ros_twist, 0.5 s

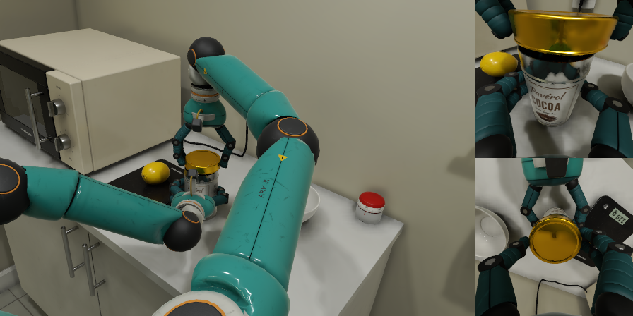R 648 -253 150, 0 0 -100, 20 98 0, 76, tips 0 -46 146, 12 47 147, -12 48 147. L 652 -249 67, 95 -18 -26, -18 -98 -1, 70, tips 0 44 145, 12 -42 146, -12 -43 146. Camera -133 -218 600, 86 -12 -49, -11 -99 6

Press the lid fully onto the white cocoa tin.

right_twist: {linear: {x: 0.009, y: 0.006, z: -0.008}, angular: {x: 0.00, y: 0.00, z: 0.00}}
right_gripper: {position: 0.062}
right_thumb: {thumb_x: 0.000, thumb_y: 0.000, thumb_z: 0.000}
right_index: {index_x: 0.000, index_y: 0.000, index_z: 0.000}
right_middle: {middle_x: 0.000, middle_y: 0.000, middle_z: 0.000}
left_twist: {linear: {x: 0.000, y: 0.000, z: 0.000}, angular: {x: 0.00, y: 0.00, z: 0.00}}
left_gripper: {position: 0.055}
left_thumb: {thumb_x: 0.000, thumb_y: 0.000, thumb_z: 0.000}
left_index: {index_x: 0.000, index_y: 0.000, index_z: 0.000}
left_middle: {middle_x: 0.000, middle_y: 0.000, middle_z: 0.000}
